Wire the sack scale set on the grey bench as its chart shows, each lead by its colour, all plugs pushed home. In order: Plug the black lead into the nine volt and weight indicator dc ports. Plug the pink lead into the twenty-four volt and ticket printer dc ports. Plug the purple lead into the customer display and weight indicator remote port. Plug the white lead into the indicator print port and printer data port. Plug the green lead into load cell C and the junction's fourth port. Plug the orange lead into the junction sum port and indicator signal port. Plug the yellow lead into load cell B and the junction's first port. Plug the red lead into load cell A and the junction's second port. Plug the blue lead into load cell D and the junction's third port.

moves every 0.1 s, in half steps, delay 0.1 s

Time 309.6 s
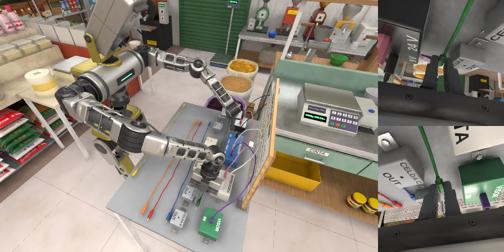C543 R510672326474587459587503451012e458597345 L566673460517576563403500526011e512601473

R469432505498552477500e470436459 L458432475488454487500e505456510
R459434508498554477500e458436451 L445432469486450486500e506450518
R454434508499554476500e447444448 L439434464484448484500e505450525
R454436508501552477500e443452449 L436436461483448483500
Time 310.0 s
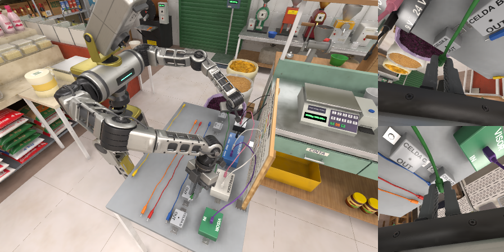C543 R503658327475591467562489422012e451585336 L557658454504581559401511491011e513592476

R455436507502550476500e438454453 L436436461480448483500
R457438508502548473500 L437438463479450482500
R457442508502544467500 L439442461476456479500
R459446508501538462500 L440446457472464474500
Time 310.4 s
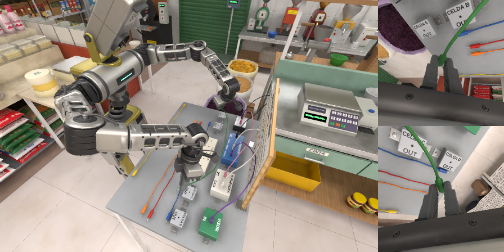C543 R492643329486596476522479405012e433573323 L542643445497590543416521451011e513581485

R464452506501530456500 L441452455468470470500
R464456506500522450500 L442456457463476466500
R464458506500520448500 L444456458463480463500
R464456506500520448500 L445454456461480462500
